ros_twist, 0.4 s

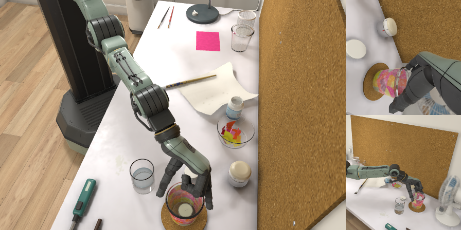R 1000 -97 99, 43 -48 -77, 74 67 0, 77, tips 20 -9 148, 20 120 150, 8 53 86, -14 49 76. Camera 1231 -294 786, -53 36 -77, 55 83 1

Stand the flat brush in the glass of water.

twist: {linear: {x: -0.004, y: 0.003, z: 0.024}, angular: {x: 0.00, y: 0.00, z: 0.00}}
gripper: {position: 0.077}
thumb: {thumb_x: 0.000, thumb_y: 0.000, thumb_z: 0.000}
index: {index_x: 0.000, index_y: 0.000, index_z: 0.000}
middle: {middle_x: 0.000, middle_y: -0.001, middle_z: 0.003}
ring: {ring_x: 0.000, ring_y: -0.001, ring_z: 0.003}
